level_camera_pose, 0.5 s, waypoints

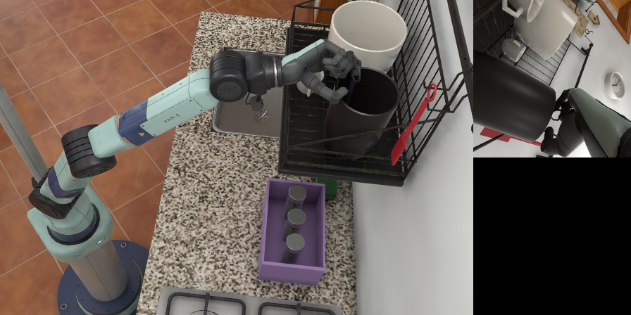R 248 648 592, 82 -5 -56, 55 -18 82, 21, tips 17 22 106, 17 72 108, 6 44 74, -10 40 63, -22 40 58. Camera 1329, 4 84 55, 100 -4 0
R562662398582495444555482582021t500500500i500500500m500500500r500500500l500500500

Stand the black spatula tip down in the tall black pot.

R548659403582495444555482582021r500500503l500500501
